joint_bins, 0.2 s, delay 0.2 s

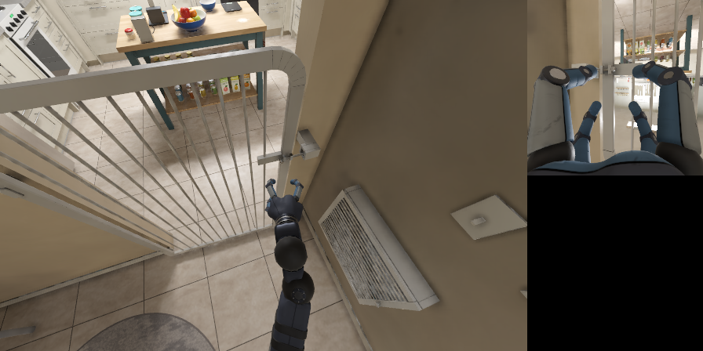R joints 15 13 110 -25 -61 -30, 560 -63 427, 87 -2 -50, 37 70 61, 74, tips 0 -45 146, 44 0 146, 0 45 146, -45 0 147. Torso joints 470. Base. Head 0 58. Camera 269 0 994, 53 0 -85, 0 -100 0

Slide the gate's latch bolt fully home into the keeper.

128 128 128 128 128 128 184 128 122 128 134 128 128 128 134 128 123 128 128 128 128 128 128 128 128
